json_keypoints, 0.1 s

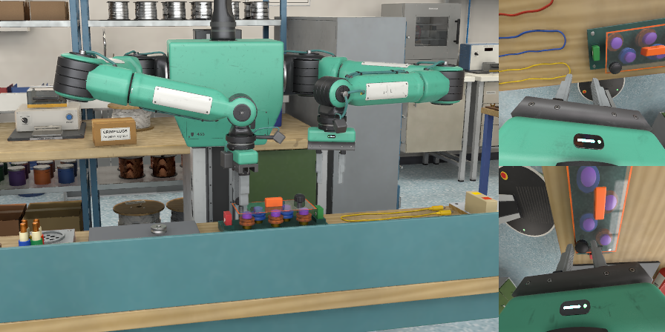R 499 -14 76, 0 0 -100, 98 18 -1, 33. L 483 207 112, 0 -1 -100, -24 -97 1, 39. Base. Camera 1965 -222 500, -96 15 -23, 15 99 0
{"right": {"points": [500.0, -13.0, 196.4, 473.3, -18.3, 76.6, 525.6, -8.7, 76.3]}, "left": {"points": [483.7, 207.3, 232.0, 476.3, 178.3, 112.1, 490.6, 235.1, 111.8]}, "base": [0.0, 0.0, 0.000]}

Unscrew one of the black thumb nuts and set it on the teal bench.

{"right": {"points": [500.1, -13.0, 196.7, 489.6, -15.4, 76.8, 509.4, -11.7, 76.7]}, "left": {"points": [483.6, 207.3, 231.8, 476.1, 178.4, 111.9, 490.4, 235.1, 111.6]}, "base": [-0.1, -0.1, 0.000]}
